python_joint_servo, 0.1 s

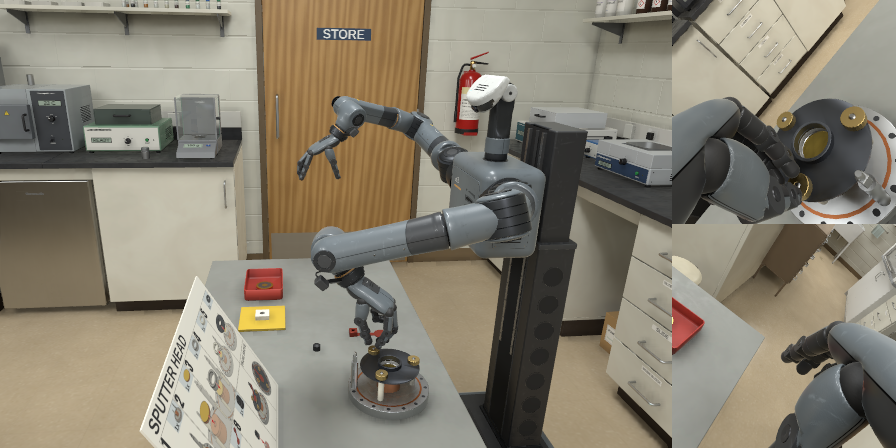R joints 72 101 -50 111 -88 71 -147, 521 -272 291, 1 -1 -100, 100 0 1, 96, tips 17 -13 122, 29 106 123, 6 107 125, -18 107 121. L joints 81 85 -93 82 -79 110 -8, 454 423 103, 2 -1 -100, 95 -31 2, 5, tips 16 -36 124, 24 -58 125, 6 -58 125, -13 -40 67. Torso joints 557. Base. Camera 636 1342 681, -10 -94 -33, -99 10 2
right.servo_j([1.259, 1.759, -0.874, 1.929, -1.543, 1.243, -2.568])
right.gripper.move(0.096)
right.move_thumb(0.017, -0.013, 0.122)
right.move_index(0.029, 0.106, 0.123)
right.move_middle(0.006, 0.107, 0.125)
right.move_ring(-0.018, 0.107, 0.121)
left.servo_j([1.412, 1.476, -1.627, 1.426, -1.377, 1.916, -0.138])
left.gripper.move(0.005)
left.move_thumb(0.016, -0.036, 0.124)
left.move_index(0.024, -0.058, 0.125)
left.move_middle(0.006, -0.058, 0.125)
left.move_ring(-0.013, -0.040, 0.067)
torso.move(0.557)
base.move(0.000, 0.000, 0.000)

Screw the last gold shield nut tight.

right.servo_j([1.257, 1.760, -0.875, 1.931, -1.543, 1.241, -2.567])
left.servo_j([1.354, 1.477, -1.635, 1.285, -1.112, 1.887, 0.219])
left.gripper.move(0.006)
left.move_index(0.025, -0.058, 0.125)
left.move_ring(-0.013, -0.040, 0.066)
torso.move(0.558)
